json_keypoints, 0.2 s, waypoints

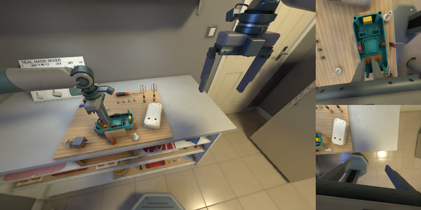R 452 -224 1194, 0 0 -100, 0 -100 0, 128. L 502 284 950, 0 0 -100, -99 -17 0, 19. Base. Camera 138 1 1407, 73 0 -69, 0 -100 0
{"right": {"points": [452.0, -224.3, 1313.5, 451.7, -150.3, 1193.5, 451.5, -298.3, 1193.5]}, "left": {"points": [501.8, 284.7, 1070.1, 482.2, 281.2, 950.1, 521.1, 287.7, 950.1]}, "base": [0.0, 0.0, 0.000]}

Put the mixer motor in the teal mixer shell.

{"right": {"points": [451.6, -224.5, 1313.6, 451.5, -150.5, 1193.6, 451.3, -298.5, 1193.6]}, "left": {"points": [501.9, 284.4, 1113.8, 482.2, 280.7, 993.8, 521.1, 287.2, 993.7]}, "base": [0.5, 0.3, 0.000]}
